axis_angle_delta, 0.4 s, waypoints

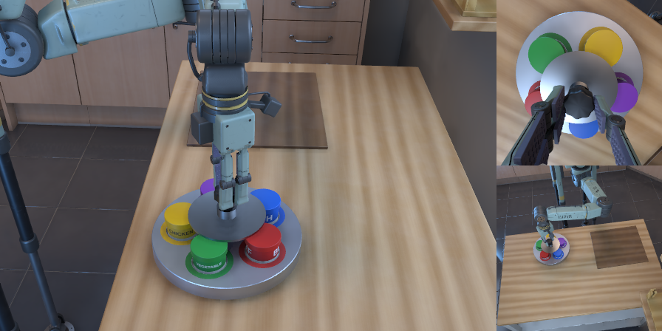R 569 -342 118, 0 0 -100, -30 96 0, 36. Camera 478 -1016 659, 15 79 -59, 98 -17 1

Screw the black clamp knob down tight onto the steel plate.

position: -0.1 0.0 -0.1; rotation: 0.00 0.00 -1.00 50.3; gripper: 2.7
